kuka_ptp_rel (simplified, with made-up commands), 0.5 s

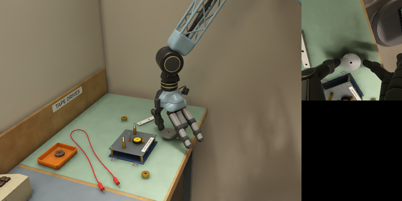R joints 42 45 38 118 -49 35 -120, 617 -116 26, -1 1 -100, -86 50 1, 63, tips 0 -44 169, 30 124 157, 0 42 171, -30 124 157. Torso joints 549. Camera 361 792 610, 31 -85 -43, -94 -33 -2

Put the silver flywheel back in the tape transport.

PTP_REL {A1 -0.56, A2 -0.01, A3 -0.52, A4 -0.03, A5 -0.45, A6 -0.06, A7 0.56}
GRIP(63.2)
